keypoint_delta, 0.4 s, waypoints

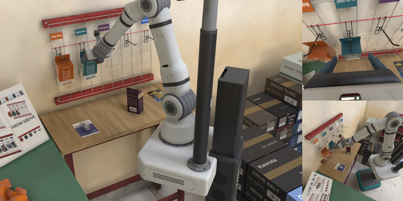R -299 693 1685, -39 58 71, 88 0 48, 99. Camera 1018, 0 48 87, 100 1 0

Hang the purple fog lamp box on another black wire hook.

R495506488566511564595514464
